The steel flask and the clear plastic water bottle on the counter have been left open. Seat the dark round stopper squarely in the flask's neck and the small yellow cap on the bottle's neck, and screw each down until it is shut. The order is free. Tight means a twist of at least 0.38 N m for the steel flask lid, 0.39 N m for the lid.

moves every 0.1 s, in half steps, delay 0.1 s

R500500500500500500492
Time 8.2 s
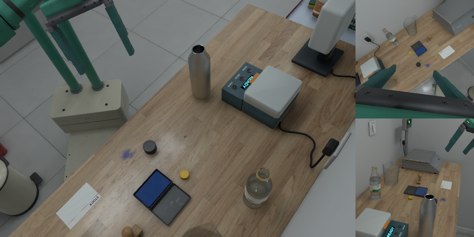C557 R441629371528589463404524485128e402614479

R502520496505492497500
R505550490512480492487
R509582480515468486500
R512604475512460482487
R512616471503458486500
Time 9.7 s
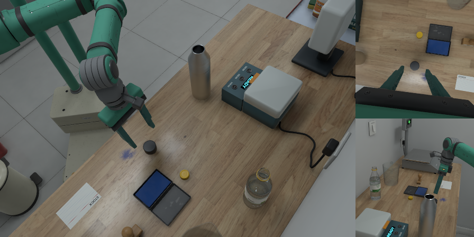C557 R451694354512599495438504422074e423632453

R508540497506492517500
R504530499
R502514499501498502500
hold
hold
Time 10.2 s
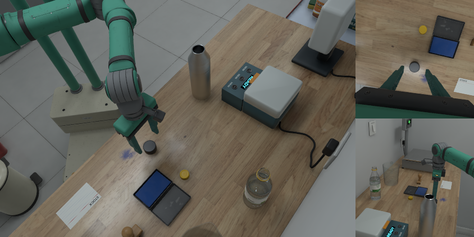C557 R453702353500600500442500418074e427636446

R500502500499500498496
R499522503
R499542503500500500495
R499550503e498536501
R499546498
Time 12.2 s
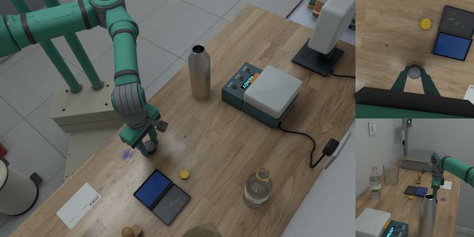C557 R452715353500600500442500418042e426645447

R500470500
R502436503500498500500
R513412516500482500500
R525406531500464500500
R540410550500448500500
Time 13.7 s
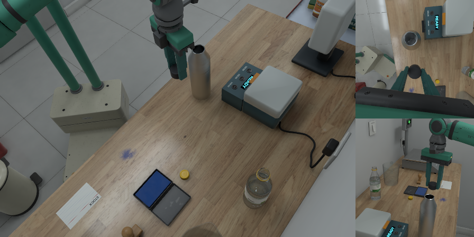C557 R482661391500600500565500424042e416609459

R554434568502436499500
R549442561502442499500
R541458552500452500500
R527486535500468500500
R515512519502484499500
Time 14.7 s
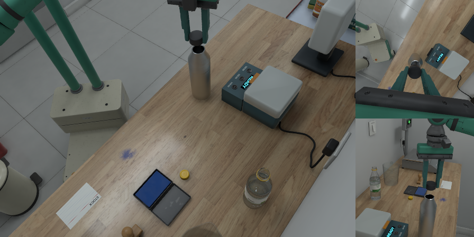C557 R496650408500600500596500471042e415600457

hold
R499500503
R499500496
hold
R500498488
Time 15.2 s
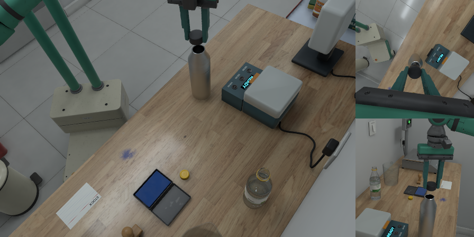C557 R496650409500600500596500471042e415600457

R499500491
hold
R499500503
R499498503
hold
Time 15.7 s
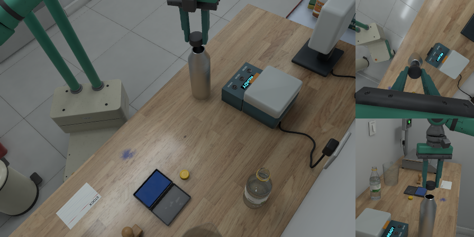C557 R496650408500600500596500471042e415600457

R502510506
R506528513
R506536513
R502534506
R499524503
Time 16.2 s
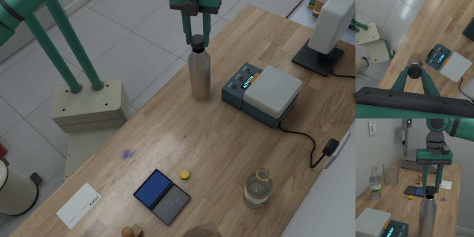C557 R497655410500600500596500471042e415603458

R501516502
R500510500
R500510500
R500506500
hold
hold
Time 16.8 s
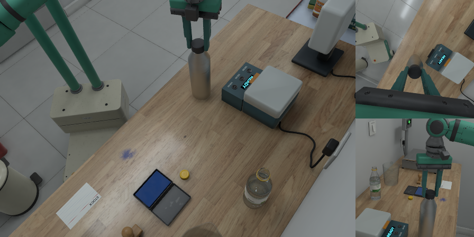C557 R497659410500600500596500471042e415605459

R500508500500522500500
R500510500500550500500
R500510500500578500500
R500510500500600500500
R498510501500610500500
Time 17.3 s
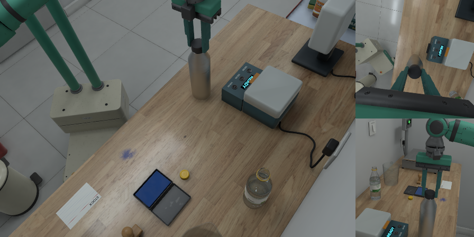C557 R497659410500600500575500434042e415606459

R498510501500612500500
R498510501500614500500
R500510500500614500500
R500510500500614500500
R500510500500612500500
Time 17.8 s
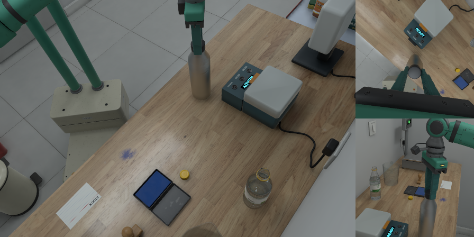C557 R497659410500600500482500402042e416609459

R500510500500612500500e498502504
R500510500500614500500e498496504
R498510501500614500500
R500510500500614500500
R500510500500612500500
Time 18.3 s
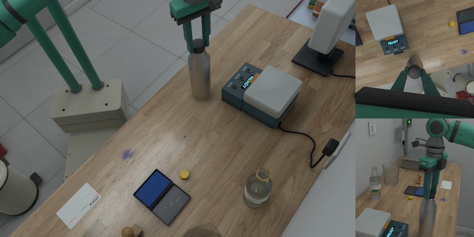C557 R497659410500600500407500464042e416609460

R500510500500612500500
R501510502500614500500e498502504
R501510502500614500500e497490502
R501510502500612500500e498498504
R500512500500610500500
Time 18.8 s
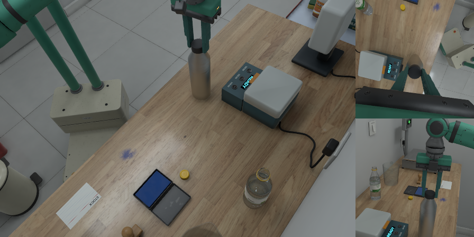C557 R497660410500600500421500562042e416610460

R500512500500598500500
R500512500500580500514
R501510502500548500500
R500506500
hold
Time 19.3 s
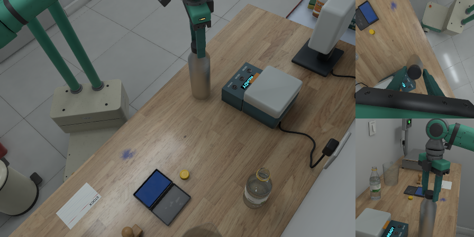C557 R497661411500600500477500597056e417612460

R500496500500494500500
R500474500500462500500
R500454500500424500500
R499460498500400500500
R499480498500398500470
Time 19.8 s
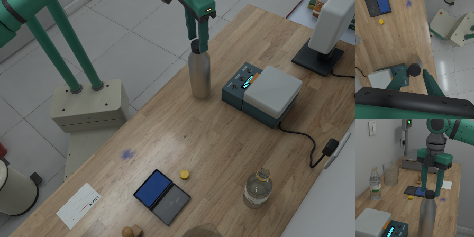C557 R497655411500600500443500582056e416608459

R500492500500434500500
R500498500
hold
R499502498500500500500
R500506500
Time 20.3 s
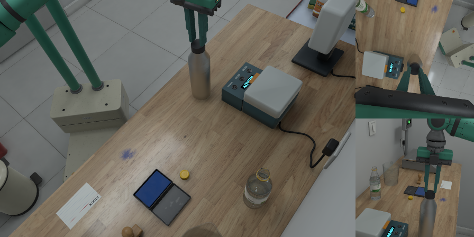C557 R497654410500600500416500555026e416605458

R500512500
R500518500
R499520498
R500526500
R500534500
R500536500
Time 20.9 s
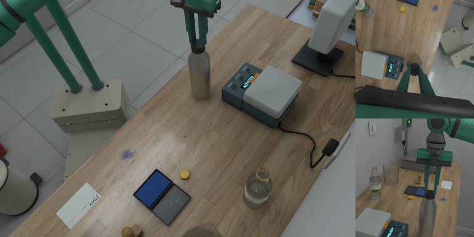C557 R497655410501600500416500554026e416606459

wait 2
R500546500
R501556502500504500500
R501558502500528500500
R501558502498552501500
R501558502499564503500
R503558501500566500500
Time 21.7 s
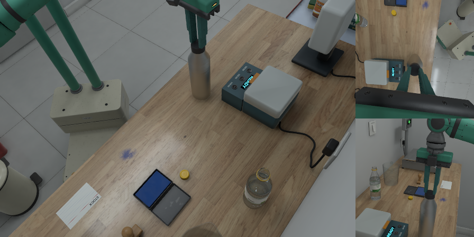C557 R497655410500600500432500573026e416607459

R503558501500568500500
R502502499500498500500
hold
R500502500
hold
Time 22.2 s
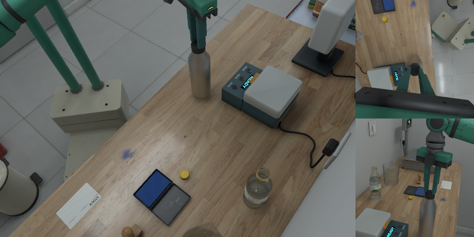C557 R497655410500600500445500583026e416607458

hold
R502472496501500497500
R506446487499496491504
R517446453493474474500
R529470424486452457503
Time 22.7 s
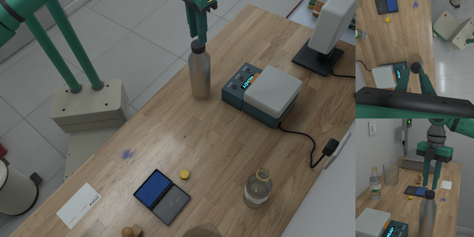C557 R498648408505600499442504581030e416605458

R532484403480440447500
R533492397472436446504
R533496390463436455500
R533498386455436465505e524536482
R531500379449436476500e542550461
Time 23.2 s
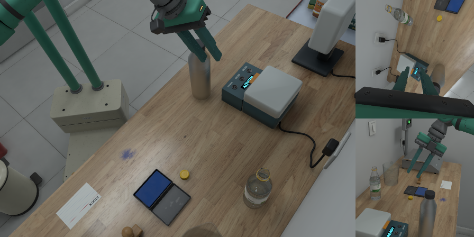C557 R507645382549587493419548533042e413603462

R531502375445436485504e548544442
R528502374442436495500e550534427
R525504377442438502505e548534416
R522504376442440509500
R523506378442440514504
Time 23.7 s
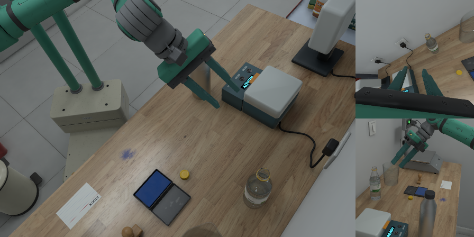C557 R514646349561578485425551458051e425614445

R523506380445442514500
R523506385447444513500
R521508400453452512500
R520510418460460512500
R521514444474474507500
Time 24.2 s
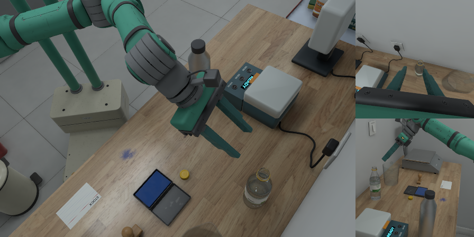C557 R520648320560577478454510412055e434621419

R521520467486486504503
R514514489
R504506495497498499500
hold
hold
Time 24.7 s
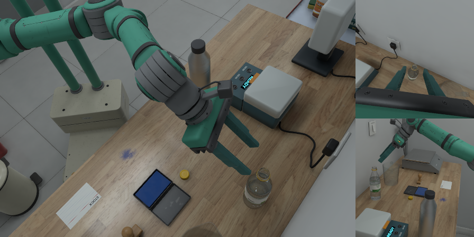C557 R524651313560577476463500407058e436625411

hold
hold
hold
hold
R501498504
R500498507
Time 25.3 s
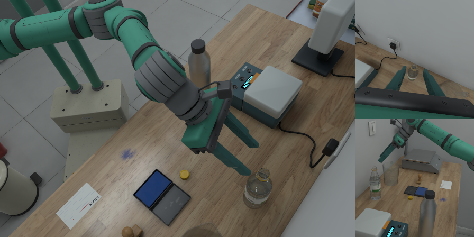C557 R524651313560576476463500407058e436625411

R500498507
hold
hold
hold
R517522489500500500495
R532542479
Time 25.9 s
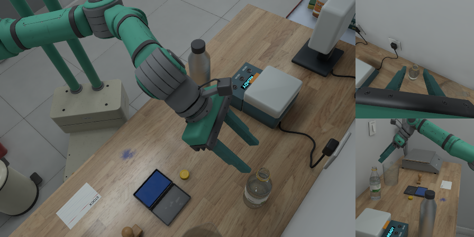C557 R524651314560576476463500407058e435625412

R537554476
R536546482502500499495
R532540487
R522528490
R512514497499500498500
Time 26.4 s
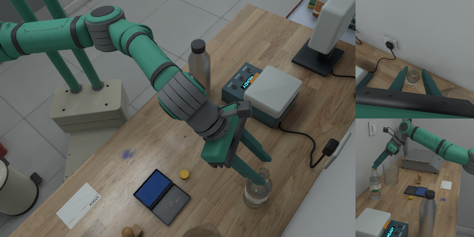C557 R533663309560577477463500407048e436630403

hold
hold
R499498498500500500495
hold
R501500502
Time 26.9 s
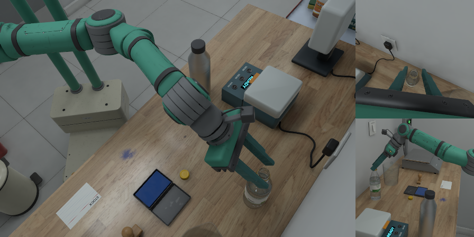C557 R534665308560576476463500407047e436631402

R502500506500500500495
hold
R499500498500500500495
hold
R501500502500500500495
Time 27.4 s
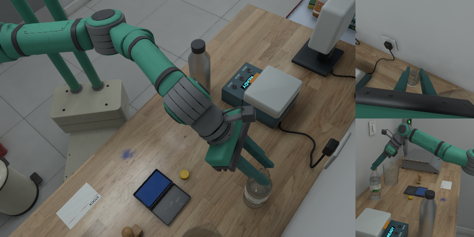C557 R534665308560576476463500407033e436631402

R501498504
R497500495500500500495
hold
R498500494500500500495
hold
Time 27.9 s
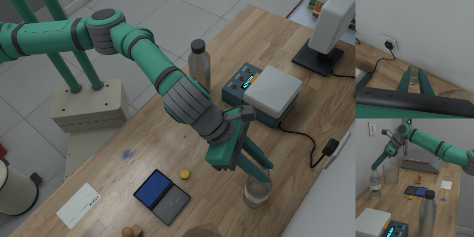C557 R534665309560576476463500407025e436631403

hold
hold
hold
R498486504
R495474510
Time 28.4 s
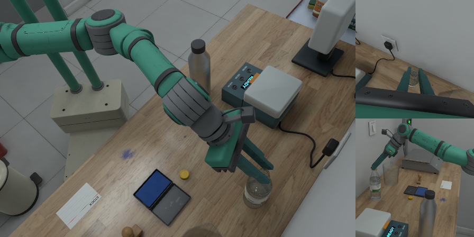C557 R534665309560576477463501407025e436631402

R482472528
R467480541
R462488551
R462494551
R462496551
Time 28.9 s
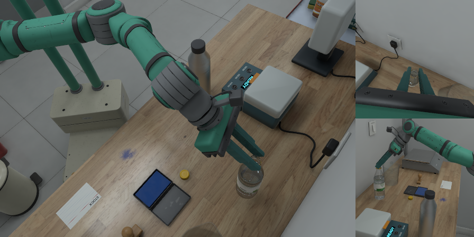C557 R528660316560576477463500407025e436630413

R460496552
R460498552
R460500552
R461500549
R462500548
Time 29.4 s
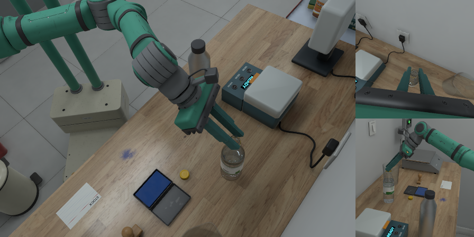C557 R518661330560576476463500407025e433632430

R468504542
R474508534
R485512517
R494514506
R500514500
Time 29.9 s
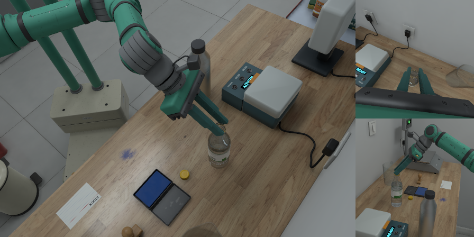C557 R510663340560576476463500407025e429635441

R500510500
hold
hold
R500500500500500500521
hold
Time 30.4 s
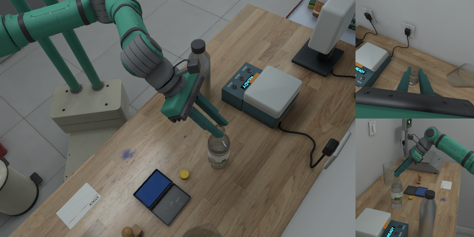C557 R510665340560576476463500407025e429636442

hold
hold
hold
hold
R481476508
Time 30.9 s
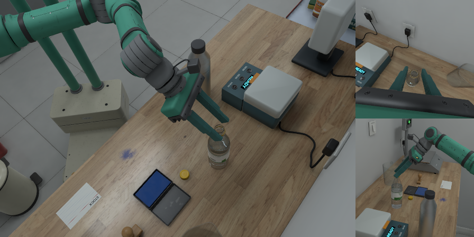C557 R511665340560576476463500407046e429636442

R458460513498496501504
R429482505484478508500
R410524489468458516508
R403558479456444521500
R408580472451436524505
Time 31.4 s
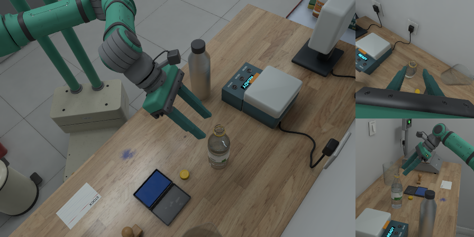C557 R497662340559577476479487403055e427638445

R414592467454434532500
R425594465460436541500
R457586471478444550500
R489572479497454557500e525504424
R508558483509462558500e534440428
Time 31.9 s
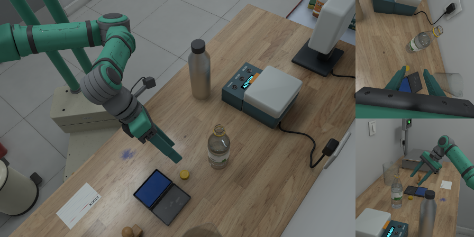C557 R477685333547586479542458420060e427661436

R516544487514466555500e534422428
R516536492514468548500e526428430
R515534493513472539500e517454434
R511534495508480523500
R505538497505486511500
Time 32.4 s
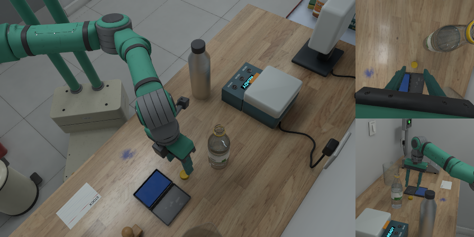C557 R481697330506600498577494437060e435646416

R503524501
R502508499
R500500500500500500500
hold
hold
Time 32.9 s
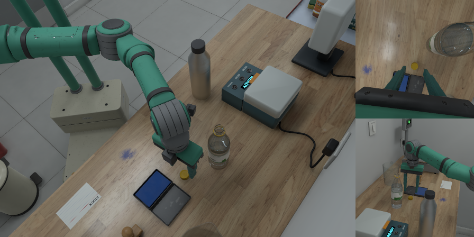C557 R481703329500600500581500442060e435648413

R501522502500500500497
R499544503
R499552503500500500495
R500548500499500498493
R502538499
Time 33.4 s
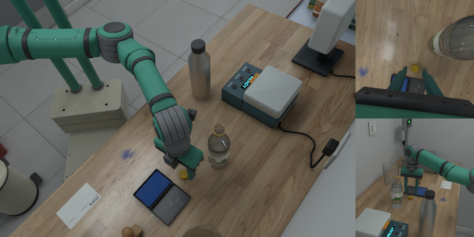C557 R481710330500600500581500442052e434652413

R500526500
R500514500
hold
hold
R500498500500500500460
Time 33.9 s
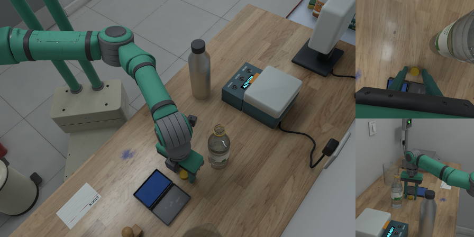C557 R481716330501600500581499442050e434655414

R500498500500500500460
R500500500500500500467
hold
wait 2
R500468500
R499434503
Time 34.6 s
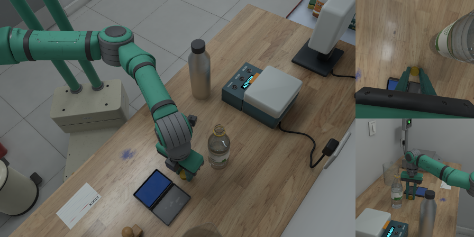C557 R481716330501600500581499442030e434655414

R503406512500498500500
R505396523501494502500e506420517
R508390535501490502500e503402527
R511390543500488500500e497398533
R513392546498488501500e491394534
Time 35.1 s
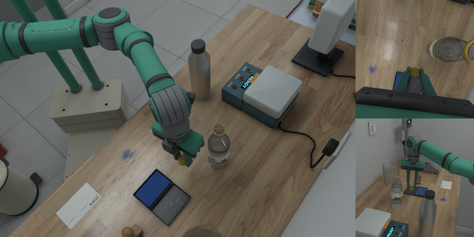C557 R482693334501600500584500445030e435638417

R518394546498488501500e489402524
R533396536501488502500e490418499
R547400522501488502500e490416473
R564410499500488500500e495426441
R577422486501488497500
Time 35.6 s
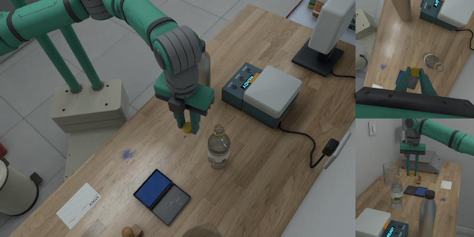C557 R490665344499600500589501455030e433613420

R577440476501490497500
R567456478501492497500
R547490484502494499500
R525518491
R509526496
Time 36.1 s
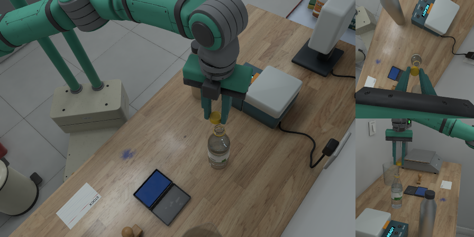C557 R507650340499600499593500463030e432605395

R502516499501500497500
hold
hold
hold
hold
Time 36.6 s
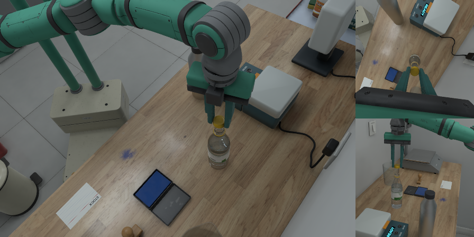C557 R508654340500600500593499463030e432607396

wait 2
R501518504
R502536506
R503540508
R501532504
R501524502
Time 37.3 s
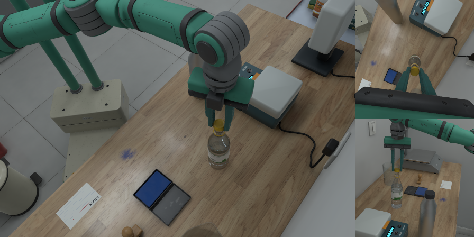C557 R509660340500600500593500463030e433610398

R499518498
R499516498
R500514500
R500508500
hold
